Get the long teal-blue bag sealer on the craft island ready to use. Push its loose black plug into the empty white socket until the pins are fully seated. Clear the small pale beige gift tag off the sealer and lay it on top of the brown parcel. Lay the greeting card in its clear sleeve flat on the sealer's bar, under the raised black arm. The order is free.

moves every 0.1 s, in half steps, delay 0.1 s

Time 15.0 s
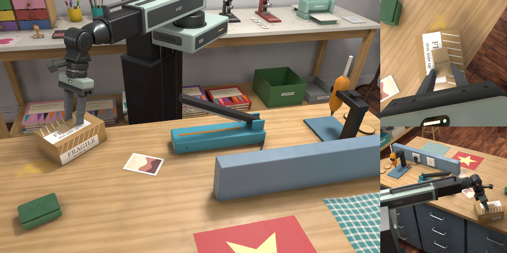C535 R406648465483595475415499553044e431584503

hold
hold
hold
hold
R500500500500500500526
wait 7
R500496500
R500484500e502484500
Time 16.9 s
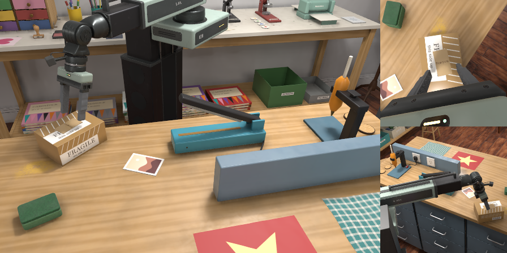C535 R406643466483595475415499553070e431579503

R501500498500498500534
R506500492500494500500
R513500487502486501500
R525500476502474501500
R537502465504462501500
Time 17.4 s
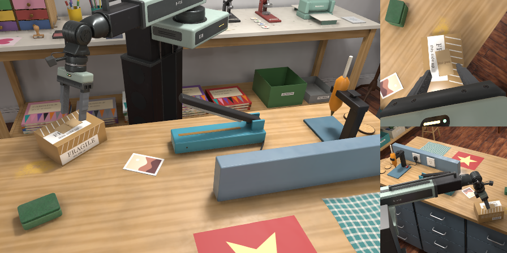C535 R408643464484595474412499548073e432579502

R544502461505454503500
R548502460507448503500
R551502464507446503500
R552504465507446503500
R552504469507448503500
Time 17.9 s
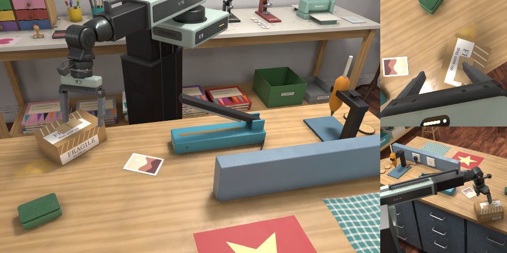C535 R419643454493597475400495507104e436578493

R551504472506448501500
R552502476506446499500
R554502475504446499500
R555502479504446499500
R557502481504446499500
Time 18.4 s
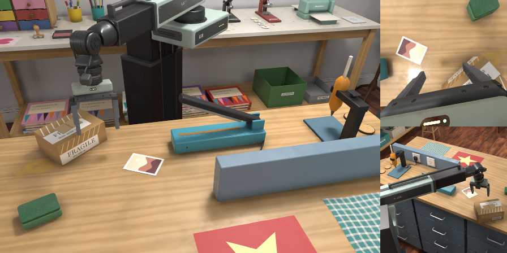C535 R433644447504598480409495458104e441579483

R555500481503448497500
R555500481503448497500
R556498483501446496500
R556498485501446496500
R550498486501450496500
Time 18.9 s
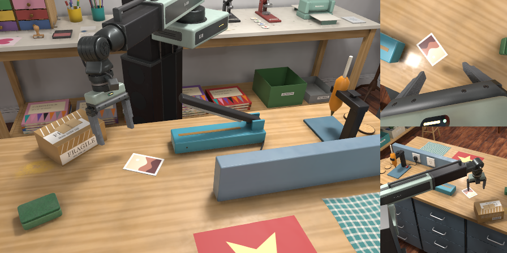C535 R448645441514598488441498419104e448579473

R544498488499458496500
R531498493499470496500
R519498495499480496500
R510498498
hold
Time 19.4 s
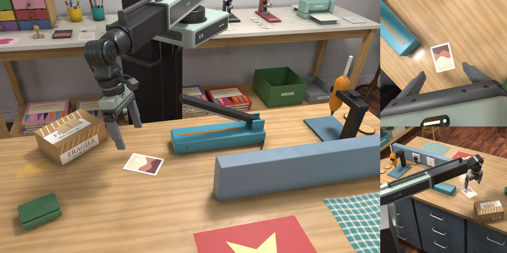C535 R458644439521598494472500404104e453579467

hold
R500500498
hold
hold
R500504500
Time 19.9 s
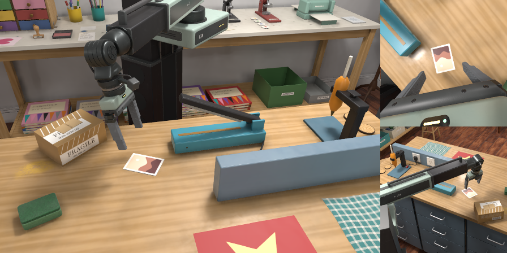C535 R459644439521597494473500404104e453579466

R500514500e500516500
R500530500e500530500
R500546500e501540498
R500556500e505546497
R500558500e505546497
